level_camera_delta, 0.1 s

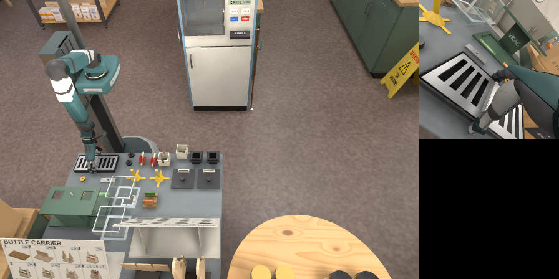R -719 1292 932, 0 100 0, -3 0 -100, 96, tips 15 -17 120, 21 107 123, 4 104 125. Base. Camera 2067, -4 76 64, 100 5 0

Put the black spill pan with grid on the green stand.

R500490497500500500496t501508502i499489503m500492501
